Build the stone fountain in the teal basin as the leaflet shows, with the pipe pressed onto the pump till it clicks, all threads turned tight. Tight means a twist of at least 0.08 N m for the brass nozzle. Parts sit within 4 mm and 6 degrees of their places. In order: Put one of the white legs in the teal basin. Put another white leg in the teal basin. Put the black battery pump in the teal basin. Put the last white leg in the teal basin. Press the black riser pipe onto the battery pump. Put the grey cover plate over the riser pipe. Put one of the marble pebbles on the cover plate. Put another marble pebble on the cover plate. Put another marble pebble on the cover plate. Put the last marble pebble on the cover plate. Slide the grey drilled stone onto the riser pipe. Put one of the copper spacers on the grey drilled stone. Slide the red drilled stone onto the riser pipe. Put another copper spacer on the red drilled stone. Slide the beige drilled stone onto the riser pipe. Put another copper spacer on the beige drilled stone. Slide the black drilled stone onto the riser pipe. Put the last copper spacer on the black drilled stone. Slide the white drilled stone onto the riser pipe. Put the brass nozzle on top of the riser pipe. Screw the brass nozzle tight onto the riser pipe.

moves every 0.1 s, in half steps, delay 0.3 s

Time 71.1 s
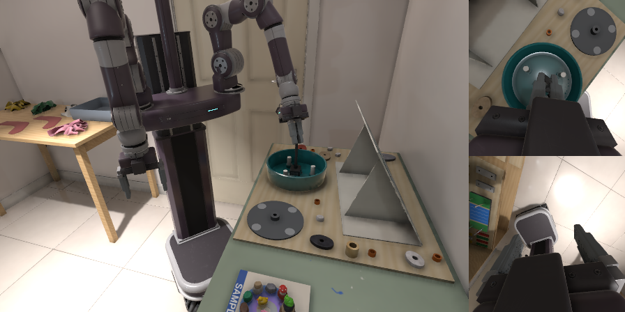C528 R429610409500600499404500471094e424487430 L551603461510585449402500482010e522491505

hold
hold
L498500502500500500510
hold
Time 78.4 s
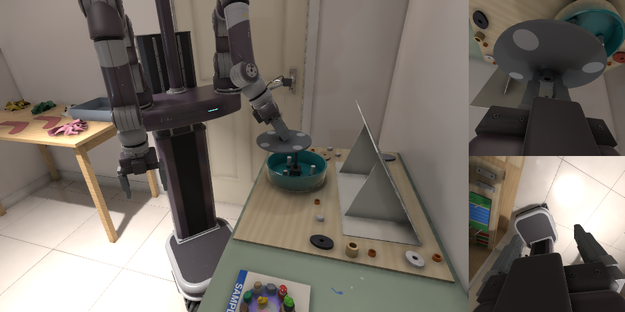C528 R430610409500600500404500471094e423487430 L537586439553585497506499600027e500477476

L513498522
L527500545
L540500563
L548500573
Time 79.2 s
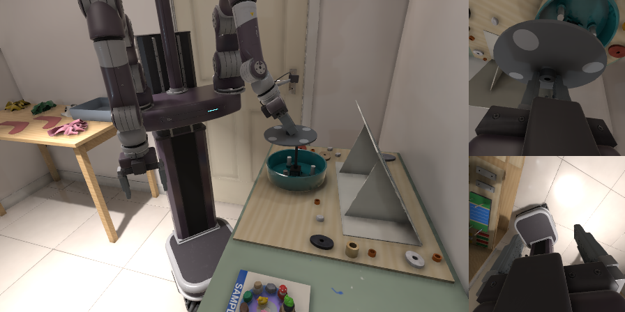C528 R430610409500600500404500471094e423487430 L545586451552585497507500600027e505475483

L510512516
L502516506
L498518502
L498522502
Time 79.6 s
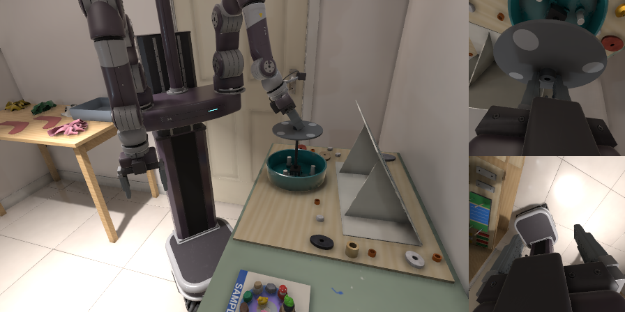C528 R430610409500600500404500471094e423487430 L553588463552585497506500600027e509475489

L500534502
L500548502
L498560502
L498568502
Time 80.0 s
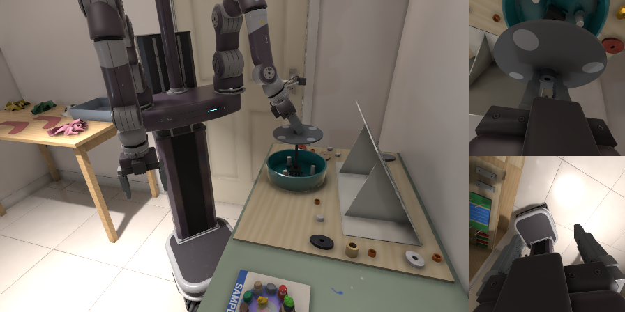C528 R430610409500600500404500471094e423487430 L553592463553585498506499600027e511478487

L498572502
L498570502
L498562502498502500500
L498550504
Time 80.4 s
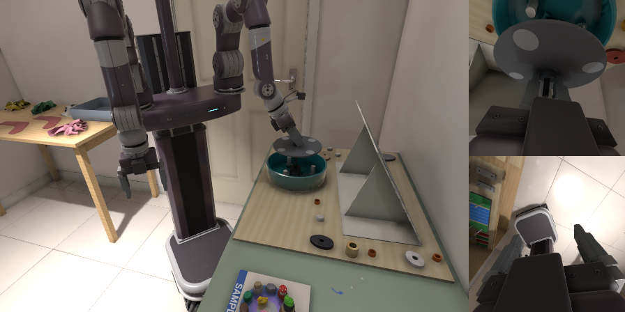C528 R430610409500600499404500471094e423487430 L553605463553585498506499600027e514489480

L498532502
L498516502
L498506502
hold
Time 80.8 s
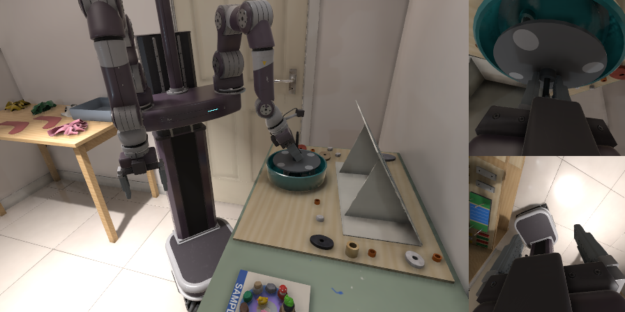C528 R430610409500600499404500471094e423487430 L553620464553585497506499600027e517502475

hold
hold
hold
hold
L498498500
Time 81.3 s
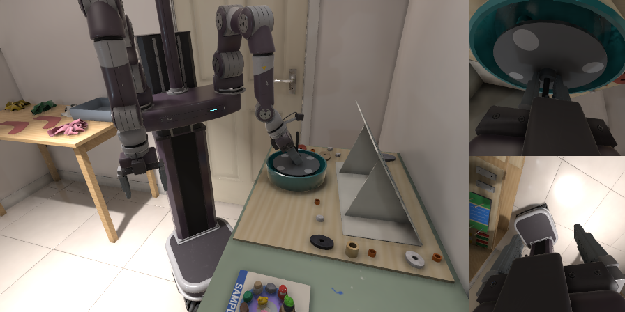C528 R430610409500600500404500471094e423487430 L553622464553585497506499600027e518504475

hold
hold
hold
L498498502500500500511
hold
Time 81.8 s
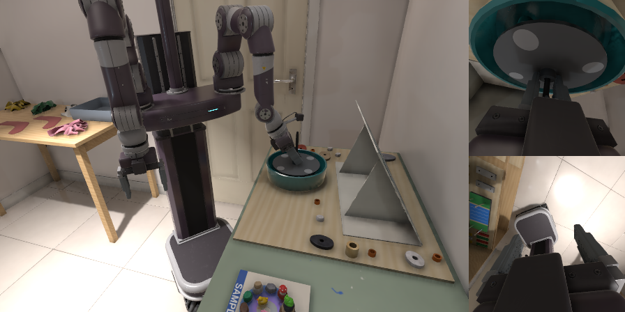C528 R430610409500600500404500471094e423487430 L553622463553585497506499600027e517504474

hold
hold
L500486502
L500460502500498500500
L500432502500496500503
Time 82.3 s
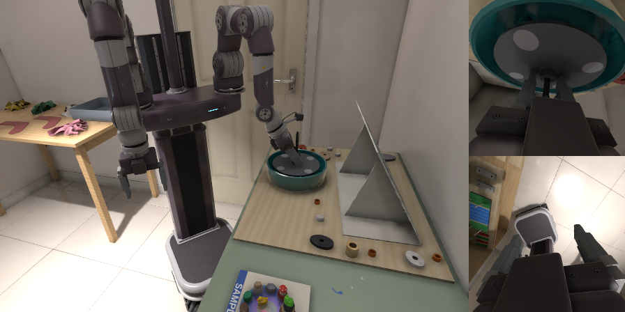C528 R430610409500600500404500471094e423487430 L553622463553585497507499600038e517504474

L500408504500496500500
L502398506500494500500
L506392508500490500500
L525414521502486500500
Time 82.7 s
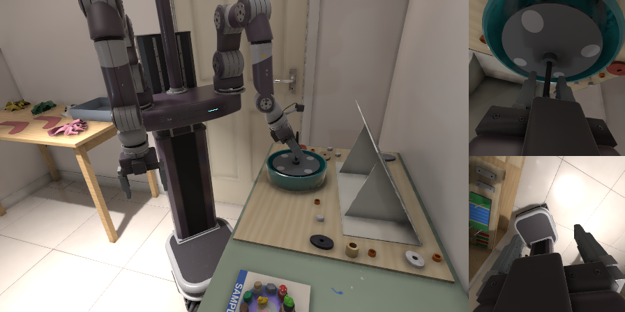C528 R430610409500600500404500471094e423487430 L553612463553585498505500600041e516497477

L555450539502480500500
L575492552500478500500
L581528558500478500500
L579548560502480500500
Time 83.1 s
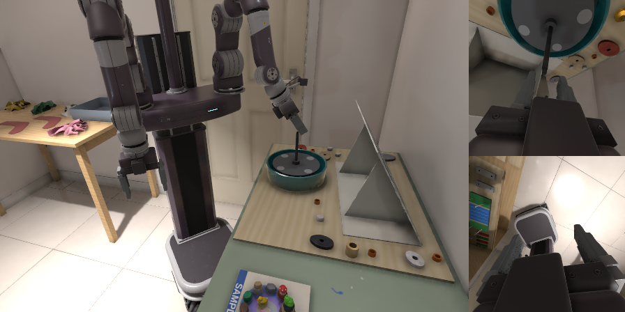C528 R429610409500600500404500471094e423487430 L557591466552585501497500600041e512479487

L577554558502480498500
L575554556500480498500
L575554556500482498500
L575554556500482498500
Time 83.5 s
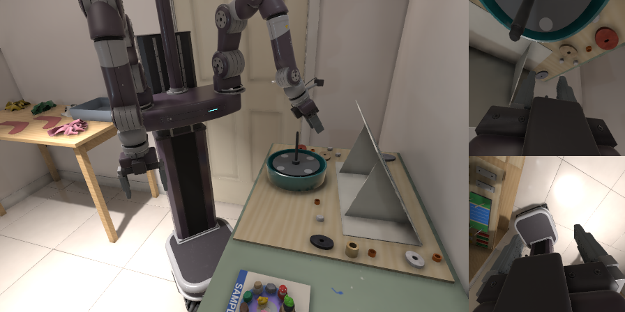C528 R430610409500600500404500471094e423487430 L574598477550586510482500598041e524483490

L575556558500480498500
L573558556500480498500
L569560552500482498500
L555556541500486498500
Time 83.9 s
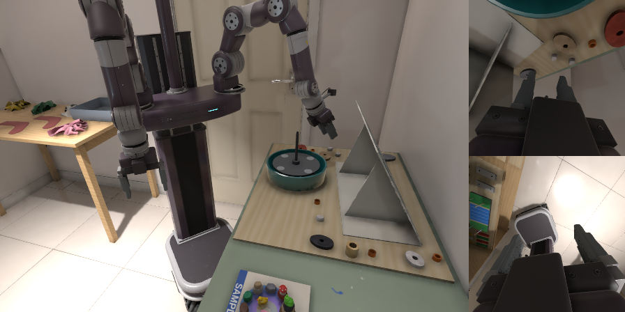C528 R430610409500600499404500471094e423487430 L591611489549586517468500595041e539495492

L533548527500490498500
L516534514500494498500
hold
L498502502
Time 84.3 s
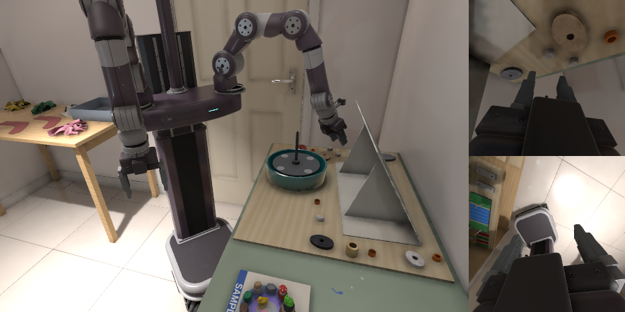C528 R430610409500600499404500471094e423487430 L604624498546586523456499590041e552508496

hold
hold
L500520500500506500500
L500542498500510500500
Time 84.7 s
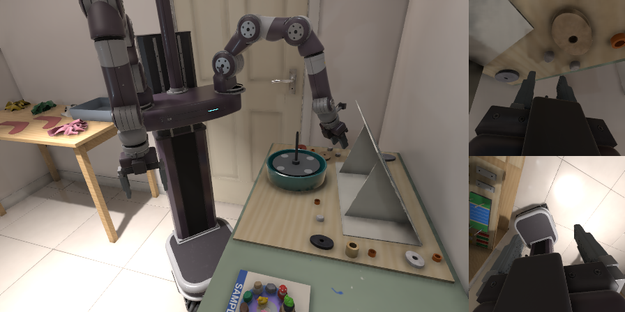C528 R430610409500600499404500471094e423487430 L606627500546585524455500589041e555513496

L498546500
L498536500
L498520500
L498508500
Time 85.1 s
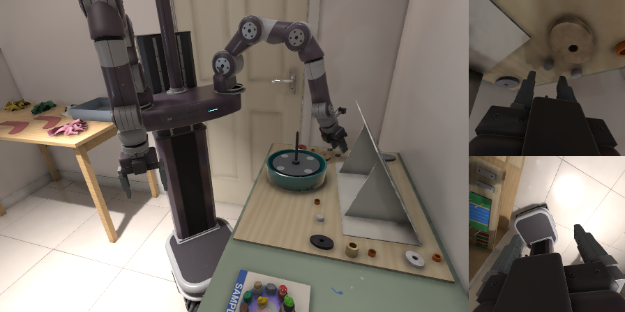C528 R430610409500600499404500471094e423487430 L606633499547586522458499591041e555518496

hold
hold
hold
L498498502500500500460
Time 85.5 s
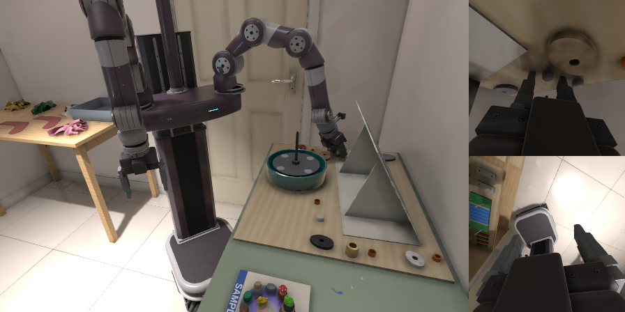C528 R430610409500600499404500471094e423487430 L606638499547586522458500591041e556523496

hold
hold
hold
hold
hold
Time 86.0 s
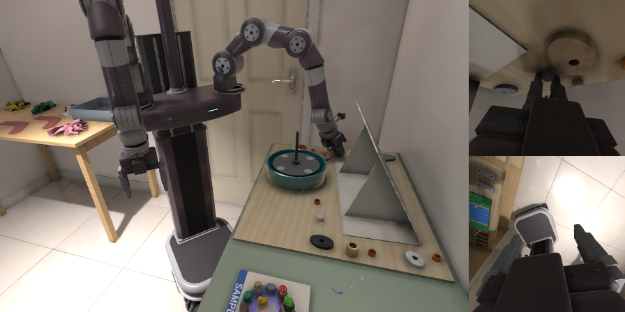C528 R430610409500600499404500471094e423487430 L606638499547586522458500591018e556523496

hold
hold
L496496500
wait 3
L498474502
L494448502
Re500500502 L480430500e484434500
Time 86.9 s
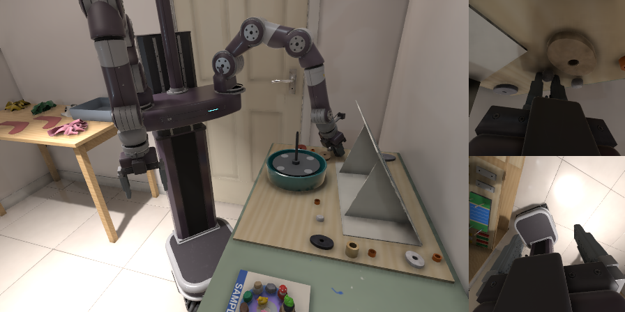C528 R430610409500600499404500471094e423487430 L606637499547586522458500591017e556523496

Re500502504 L460426497e474426497
L432442494
L406464494500498500500
L394480491
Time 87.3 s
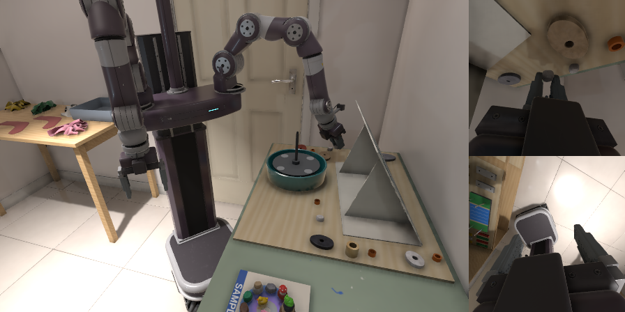C528 R430610409500600499404500471094e423487430 L603626499547585521459500591017e554514496

L392488489
L392492485500498502500
L394492481
L395492471500498502500
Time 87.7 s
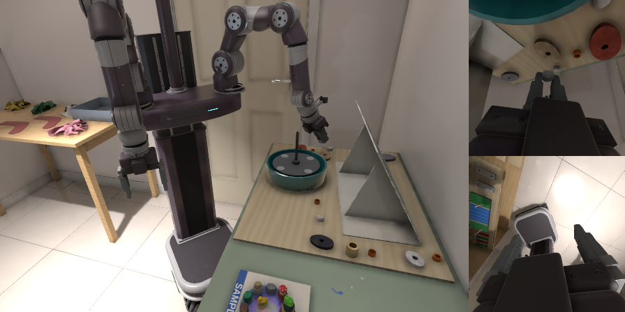C528 R430610409500600500404500471094e423487430 L583619497548585522458500591017e543503494

L401490462500498502500
L411490450500498502500
L423494444500498502500
L443506453500498502500
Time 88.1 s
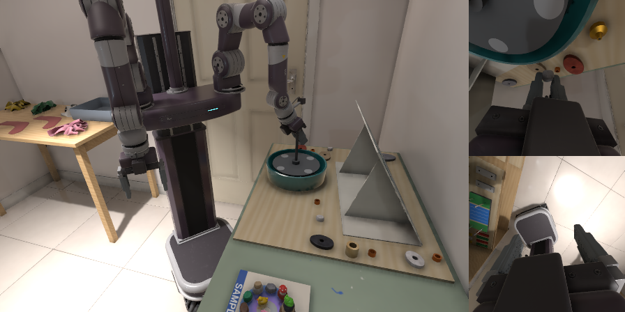C528 R430610409500600499404500471094e423487430 L561617492547585523457500590017e529499487

L465516467
L482512486
L494504498
hold
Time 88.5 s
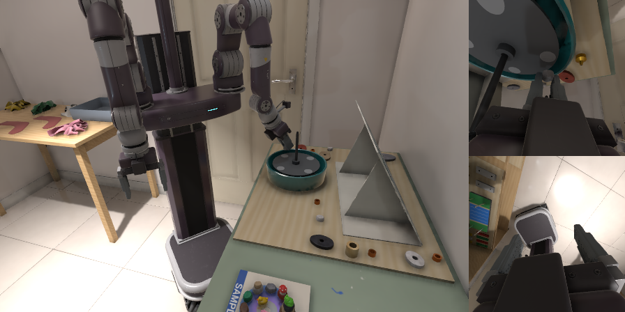C528 R430610409500600500404500471094e423487430 L546617481547585524456499590017e516498475

hold
hold
hold
hold
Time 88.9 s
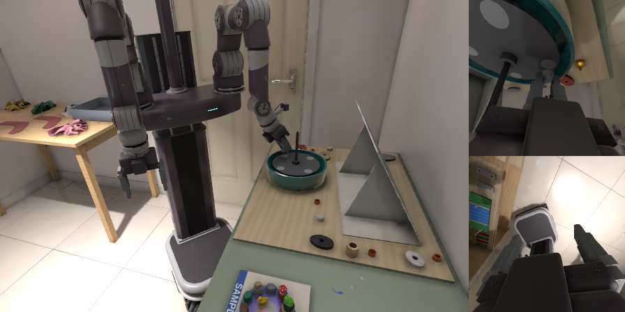C528 R430610409500600500404500471094e423487430 L545618480547585523456500590017e515499473

L502500500
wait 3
L498506502
L498514502
L500516502
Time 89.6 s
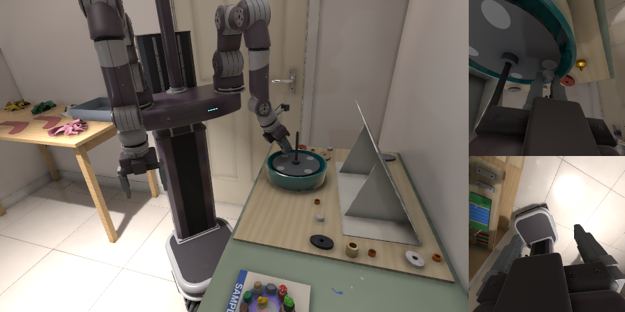C528 R430610409500600500404500471094e423487430 L545618480547585523456500590017e515500473

L500512502
L500506502
L498502502
hold
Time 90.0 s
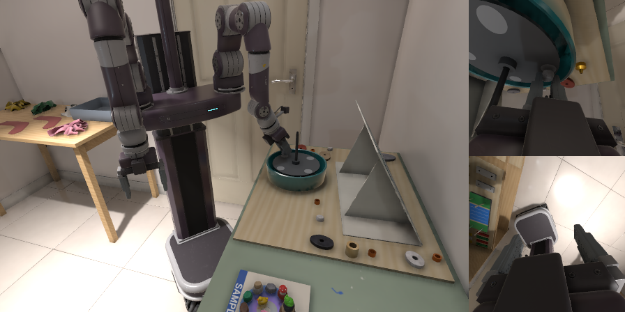C528 R430610409500600500404500471094e423487430 L545621480547585524456499590017e515502472

L500500502
hold
hold
L500498502500498500510
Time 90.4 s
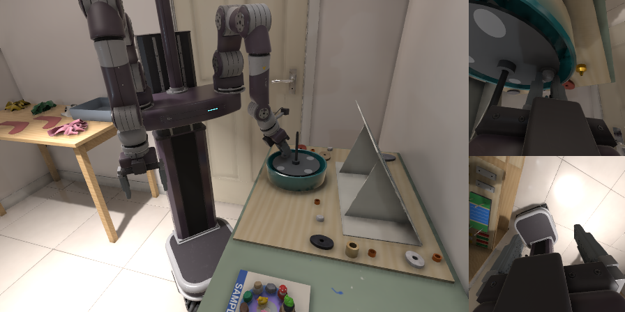C528 R430610409500600500404500471094e423487430 L545622480547585524456499590017e515503472

hold
L498498502500500500500
hold
L500494502
L500474502
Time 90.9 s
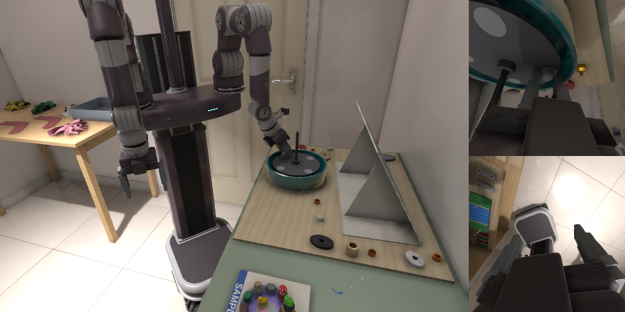C528 R430610409500600500404500471094e423487430 L545622480546585524455499589027e516503472

L494452498500506502514
L465456471496528510500
L437474444494548518500
L448488417493552522500
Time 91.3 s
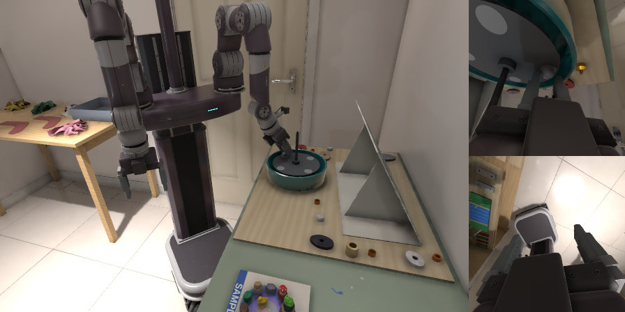C528 R430610409500600500404500471094e423487430 L545619480546585524455499589027e515501473

L475498395496546520500
L501504388498538518500
L515504386500532514500
L523506393500526512500
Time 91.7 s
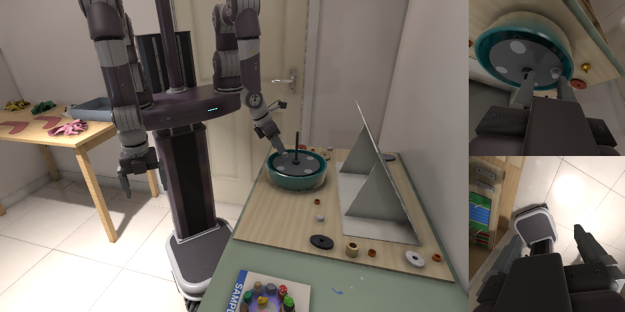C528 R429610409500600499404500471094e423487430 L536613469541591508483499598041e508492475

L527510395498522510500
L537518399498518508500
L542524401498514506500
L548528403498510504500
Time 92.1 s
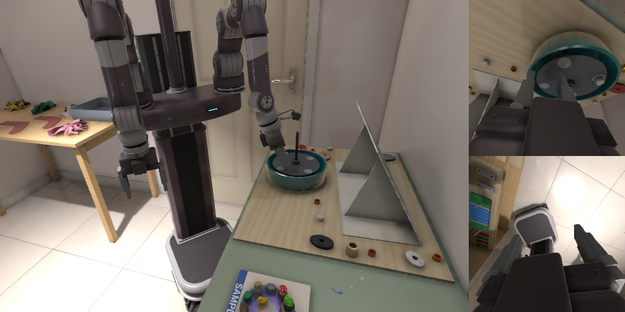C528 R430610409500600499404500471094e423487430 L538614445532595499507499600041e512493465

L550530403498508502500
L548530407498508502500
L546530413498506502500
L538524431498506500500
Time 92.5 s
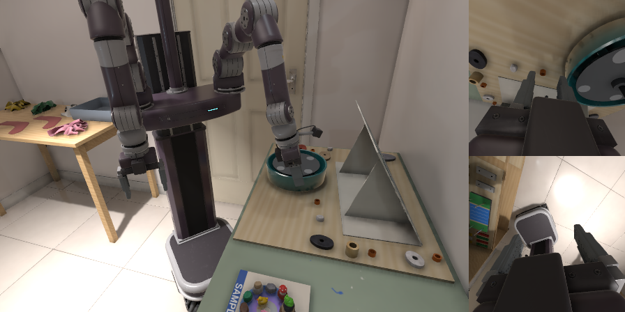C528 R430610409500600499404500471094e423487430 L546620423527596496517499598041e519503456

L527516449
L515506472498502500500
hold
hold
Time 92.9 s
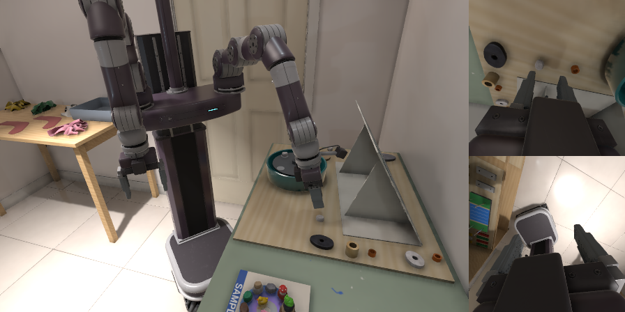C528 R430610409500600499404500471094e423487430 L556627404525597495522499598041e523518450

hold
hold
L500514500498512500500
L498530500498522500500
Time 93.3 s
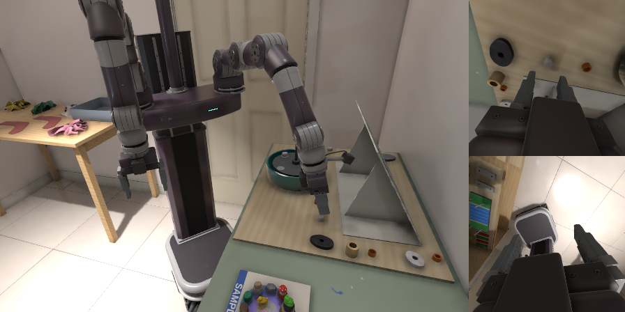C528 R430610409500600499404500471094e423487430 L557628401525597495523500597041e524522449

L498538502500516500500
L500538504500508500500
L500530502
L500518502
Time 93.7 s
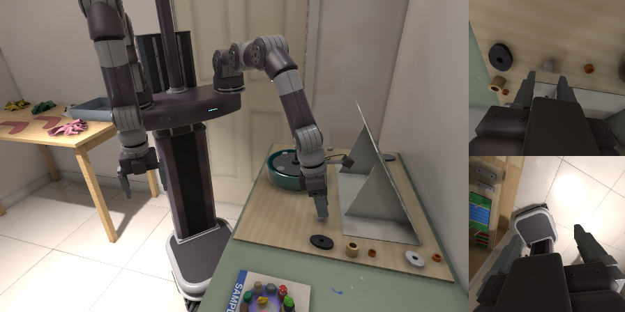C528 R430610409500600500404500471094e423487430 L557631400524597492531500595041e525524449

L498508502
hold
hold
L500498502
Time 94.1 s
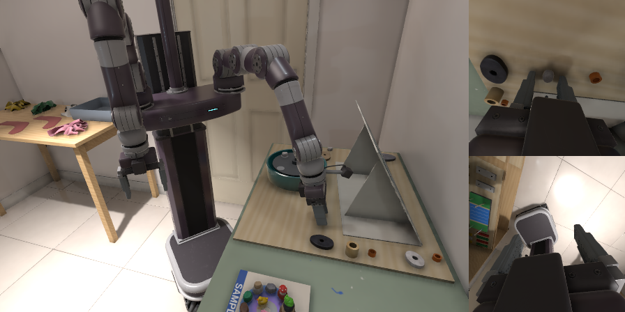C528 R430610409500600500404500471094e423487430 L557638401524597491534500594041e525530449

L500498502500500500460
hold
hold
hold
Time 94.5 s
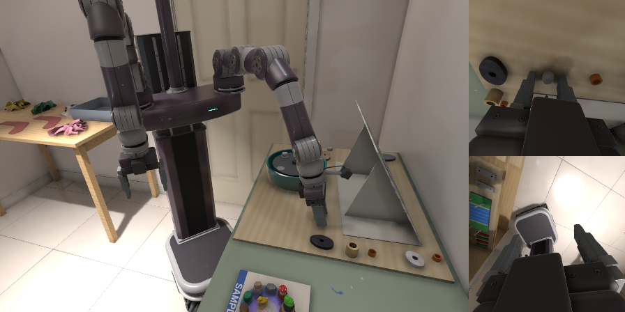C528 R430610409500600500404500471094e423487430 L557638401524597491534500594041e525530449

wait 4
L500498504
hold
hold
hold
L498474502
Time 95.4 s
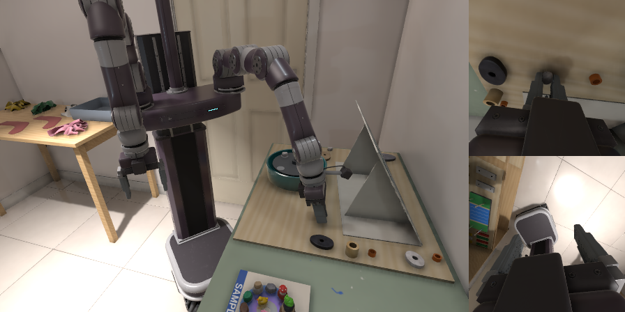C528 R430610409500600500404500471094e423487430 L557638401524597491534500594018e525530449

L498450508500494500500
L501440538500480500500
L502444572500466500500
L504450596500456500500
L503458604502452502500
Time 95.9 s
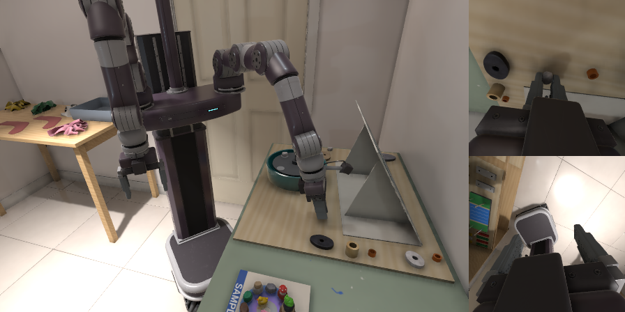C528 R430610409500600500404500471094e423487430 L557633401524597491532500595018e525525449

L503462608502450502500
L503466610502450500500
L503472608504450500500
L501480604504452502500
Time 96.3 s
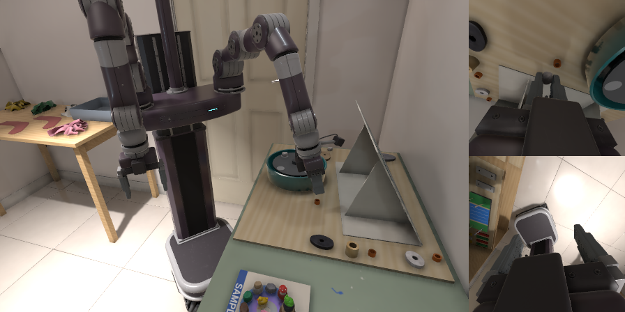C528 R430610409500600500404500471094e423487430 L558622419525597498503502600018e526509456

L500500580502462500500
L501516550502474500500
L499514526502486500500
hold
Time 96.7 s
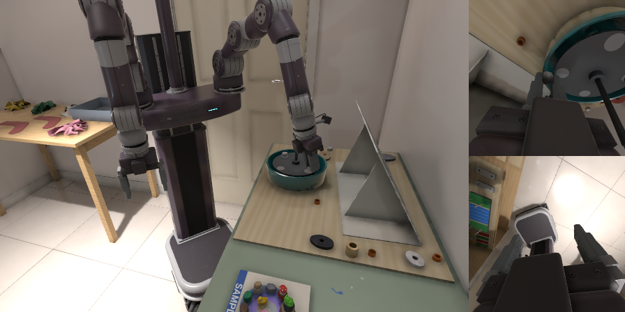C528 R430610409500600500404500471094e423487430 L559616442524597508467501594018e529498464

hold
hold
L498506502
L498516500
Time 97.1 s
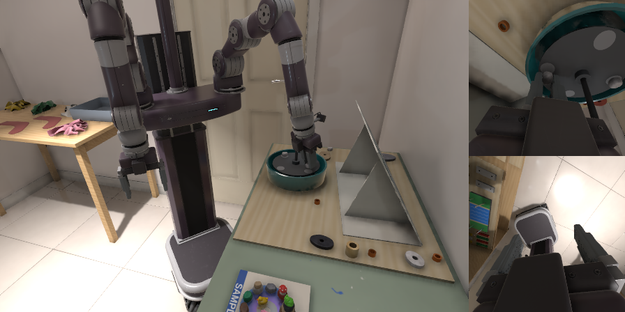C528 R430610409500600500404500471094e423487430 L559619448522597511456500590018e531499465

L500516500
L500512502
L500506502
L498502502
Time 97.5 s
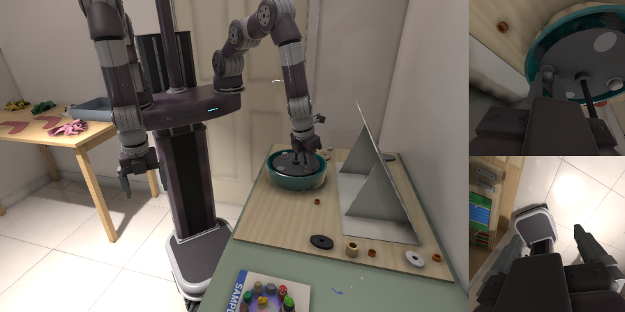C528 R430610409500600499404500471094e423487430 L559621448522597512456500590018e531501464

hold
hold
hold
L500498502500498500510
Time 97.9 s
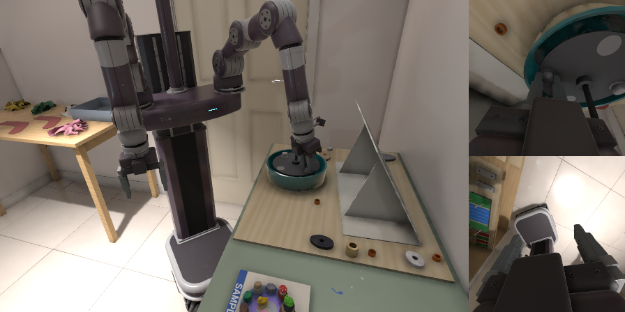C528 R430610409500600500404500471094e423487430 L559623448522597511456500590018e532502464

hold
hold
hold
L498486502
L498460502
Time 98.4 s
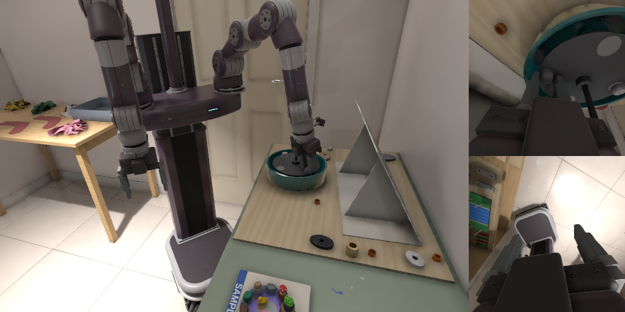C528 R430610409500600500404500471094e423487430 L559623448522597512455500589028e532502464

L498434502498502500513
L498412502498502502500
L500398502
L498394502500500504500
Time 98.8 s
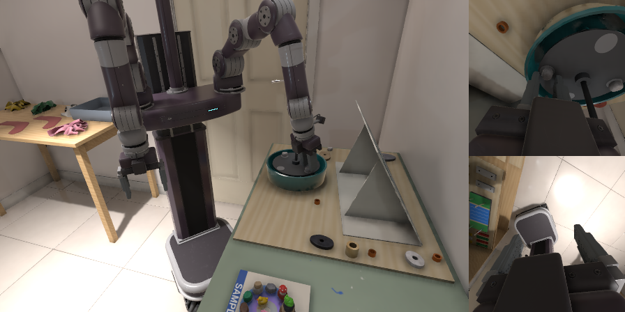C528 R430610409500600500404500471094e423487430 L559619448523597512455500589028e531499465

L502406518500500506500
L507426544500502506500
L510464570498502508500
L514510588498502508500
